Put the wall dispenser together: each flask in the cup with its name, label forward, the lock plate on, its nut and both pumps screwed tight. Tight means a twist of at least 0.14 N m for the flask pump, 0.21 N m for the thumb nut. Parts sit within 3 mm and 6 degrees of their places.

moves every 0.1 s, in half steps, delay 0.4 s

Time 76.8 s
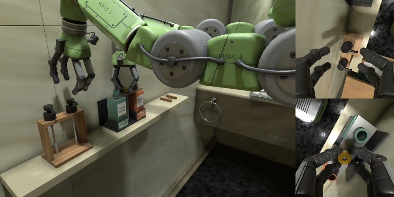C520 R478557440500600500400500496014t518485646i518515647m482515647r482485647e551505417 L443537391474595518583531455059t518537646i518462647m482463647r482537646e518512341

R503500499500386500500
R503498499500388500500
R503498499502388501500
R503498499502388501500
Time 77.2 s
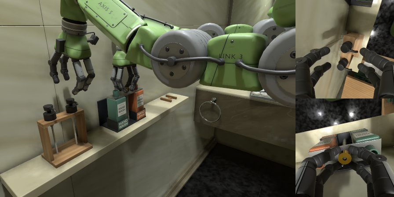C520 R478557440500600500434500425014t518485646i518515647m482515647r482485647e550508417 L443537391474595518583531455059t518537646i518462647m482463647r482537646e518512341

R503498499500386500500
R503498499500386500500
R504498501500386500500
R504498498500388500500
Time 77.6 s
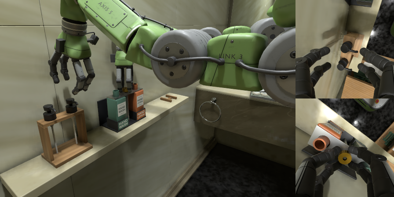C520 R478557441500600500508500400014t518485646i518515647m482515647r482485647e550511417 L443537391474595518583531455059t518537646i518462647m482463647r482537646e518512341

R503498499500388500500
R503498499502394501500
R503498499502432501500
R504500498500472500500
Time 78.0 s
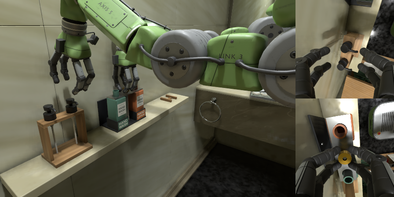C520 R478557440500600500578500438014t518485646i518515647m482515647r482485647e549514418 L443537391474595518583531455059t518537646i518462647m482463647r482537646e518512341

hold
R504498501
Rt500503500i500497500m500497500r500503500
R504498501500502500500t500505500i500495500m500495500r500506500
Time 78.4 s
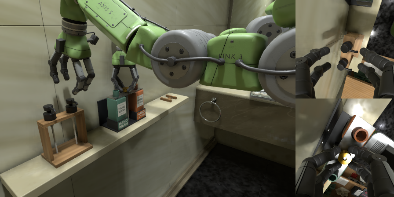C520 R478557440500600500600500494014t518485646i518515647m482515647r482485647e548516418 L443537391474595518583531455059t518537646i518462647m482463647r482537646e518512341

R503498499m500495500
R503498499500502500500t500505500i500495500m500495500r500506500
Rt500505500i500495500m500495500r500501499
R503498499500502500500t501500500i500499500m500495500
R503498499500510500500t500505497i500492496m500492496r500510496
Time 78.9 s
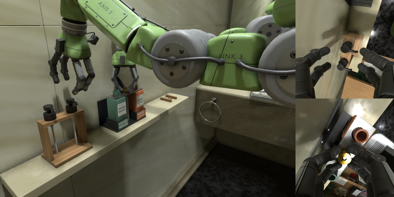C520 R478557440500600500600500494009t518488647i518513647m482512647r482487647e549516418 L443537391474595518583531455059t518537646i518462647m482463647r482537646e518512341

R503498499500546500500t500514492i500479488m500480488r500524488
R503498499502586501500t500522488i500470481m500470480r500533481
R502496501502608501500t500516492i500478488m500476486r500524487
R503496499499612502500t500518491i500476486m500474484r500525485
